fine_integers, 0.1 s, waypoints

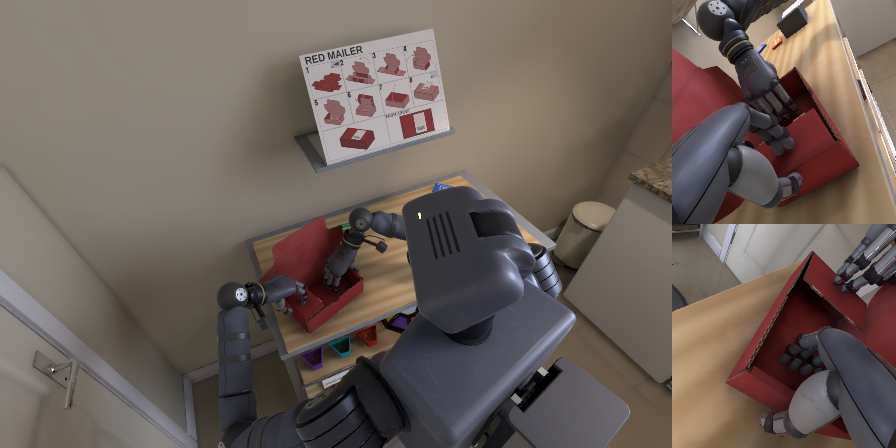R 489 -82 33, 1 -9 -100, -9 99 -9, 60, tips 15 9 125, 21 85 125, 4 84 125, -12 85 122, -28 87 109. L 479 105 90, 3 -22 -98, -9 97 -22, 29, tips 15 -25 124, 24 -69 125, 6 -70 125, -10 -40 66, -21 -39 59. Base. Camera -89 298 940, 62 -39 -69, -59 -81 -7
48916,-8187,3278,-1389,31251,-1410,6040,1515,917,12464,2086,8487,12539,386,8426,12533,-1248,8513,12156,-2763,8694,10931,47915,10489,9024,-1509,31045,-3398,2911,1530,-2513,12386,2362,-6874,12537,641,-6974,12544,-1001,-4012,6574,-2105,-3945,5931,0,0,0

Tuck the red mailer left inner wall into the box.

48974,-8746,2197,-1398,31276,-1947,5892,1527,902,12464,2023,7620,12539,329,8660,12555,-1251,8517,12157,-2745,8743,10948,48137,10479,6755,-1496,31305,-1203,2830,1544,-2500,12388,2462,-6874,12537,580,-6940,12535,-1014,-3983,6632,-2072,-3945,5915,-1,0,7
